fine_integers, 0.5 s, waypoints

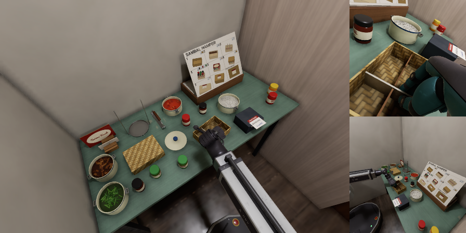R 560 -323 44, 25 -4 -97, -12 -99 1, 1, tips 15 39 123, 24 54 121, 7 55 123, -8 29 69, -17 31 61. Base. Camera 321 118 847, 49 -40 -77, -72 -68 -11
55988,-32251,4364,30838,-1799,4020,73,1530,3866,12269,2430,5423,12103,693,5455,12318,-802,2933,6889,-1723,3111,6071,0,0,0

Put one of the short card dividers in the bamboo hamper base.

55995,-32249,4370,30837,-1799,4020,1142,1529,3324,12262,2420,6036,12233,683,5996,12313,-811,2982,7035,-1735,3109,6297,4,13,3
